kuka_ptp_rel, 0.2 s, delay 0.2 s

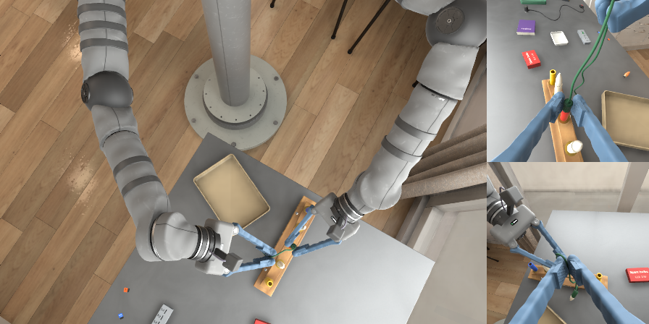R joints 71 5 -44 47 -121 82 -73, 745 71 1029, 21 76 -62, 96 -26 0, 1. L joints 104 29 -145 74 -147 -25 83, 729 143 923, 46 -65 -61, -82 -57 -1, 12. Camera 695 30 1826, -20 0 -98, 5 100 -1

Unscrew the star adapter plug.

R: PTP_REL {A1 -0.04, A2 0.05, A3 -0.01, A4 0.20, A5 -0.03, A6 0.01, A7 0.10}
R: GRIP(0.0)
L: PTP_REL {A1 -4.52, A2 1.73, A3 9.20, A4 5.36, A5 -8.09, A6 21.26, A7 -0.20}
L: GRIP(0.2)
